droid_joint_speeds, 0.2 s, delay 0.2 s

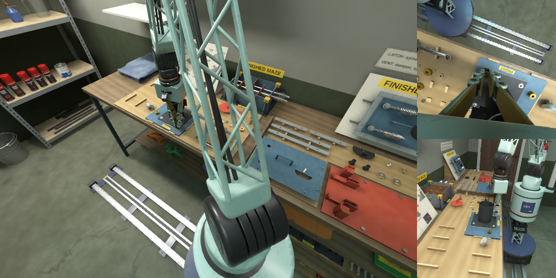R joints 33 31 126 0 23 -135, 533 -327 58, 0 0 -100, 98 20 0, 12. Torso joints 105. Base. Camera 23 144 678, 37 -56 -74, -83 -55 0

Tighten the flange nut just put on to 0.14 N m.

[0.00, 0.00, 0.00, 0.00, 0.00, 1.50, 1.00, 0.000, 0.000, 0.000, 0.00]
